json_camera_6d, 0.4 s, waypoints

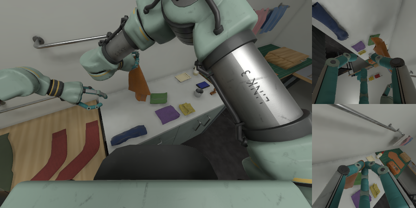R -100 -227 511, 30 -46 83, 94 26 -20, 0, tips 0 -8 148, 6 4 148, -4 5 148. L -266 -26 505, 57 18 80, -50 -69 52, 40, tips 0 28 147, 24 -14 147, -24 -14 146. Base. Head 0 52. Camera 1094, 0 -62 -79
{"right": {"position": [-0.100, -0.227, 0.511], "rotation": [0.123, -0.849, -0.514, 0.945, 0.259, -0.202], "gripper": 0.000, "thumb": [0.000, -0.008, 0.148], "index": [0.006, 0.004, 0.148], "middle": [-0.004, 0.005, 0.148]}, "left": {"position": [-0.266, -0.026, 0.505], "rotation": [-0.648, 0.697, 0.307, -0.501, -0.694, 0.517], "gripper": 0.040, "thumb": [0.000, 0.028, 0.147], "index": [0.024, -0.014, 0.147], "middle": [-0.024, -0.014, 0.146]}, "base": [0.000, 0.000, 0.000], "head": [-0.002, 0.902]}

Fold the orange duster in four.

{"right": {"position": [-0.100, -0.227, 0.511], "rotation": [0.123, -0.849, -0.514, 0.945, 0.259, -0.202], "gripper": 0.019, "thumb": [0.000, 0.012, 0.135], "index": [-0.017, -0.009, 0.130], "middle": [0.019, -0.011, 0.130]}, "left": {"position": [-0.266, -0.026, 0.505], "rotation": [-0.648, 0.697, 0.307, -0.501, -0.694, 0.517], "gripper": 0.040, "thumb": [0.000, 0.028, 0.147], "index": [0.024, -0.014, 0.146], "middle": [-0.024, -0.014, 0.146]}, "base": [0.000, 0.000, 0.000], "head": [-0.003, 0.902]}
